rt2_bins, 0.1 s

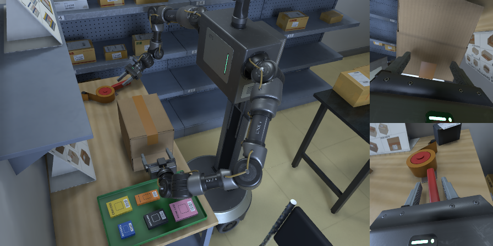R 430 -527 51, 89 23 -40, 25 -97 0, 50. L 491 162 145, -10 -99 -14, 99 -10 0, 100. Base. Camera 807 938 1123, -36 -63 -68, -89 45 6

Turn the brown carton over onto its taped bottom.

0 128 137 137 138 139 124 47 128 128 128 128 128 128 23 128 128 128
